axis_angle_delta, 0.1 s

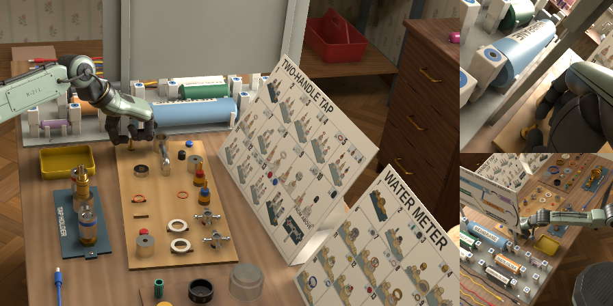R 542 408 29, 6 3 -100, 94 34 6, 6, tips 22 38 129, 24 74 131, 8 52 89, -13 48 79. Base. Camera 620 -978 929, 10 83 -55, 99 -6 9

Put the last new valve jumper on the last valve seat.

position: 0.0 0.0 -0.3; rotation: -0.12 0.12 0.99 0.5; gripper: 0.1; thumb: 0.0 0.3 0.0; index: 0.1 -0.5 0.0; middle: 0.0 0.0 0.0; ring: 0.0 0.0 0.0
base: 0.0 0.0 0.0
